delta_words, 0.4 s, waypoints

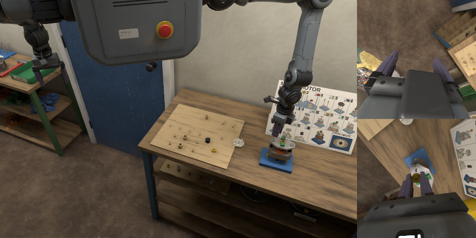R 432 804 829, 0 100 0, 66 0 75, 22. L -563 611 971, 0 100 0, 98 0 22, 94. Base. Camera 995, -1 66 76, 100 1 0

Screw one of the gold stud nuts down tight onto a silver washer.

R right 1 down 10 near 1 tipaway 0 close 9 L left 1 B500500500
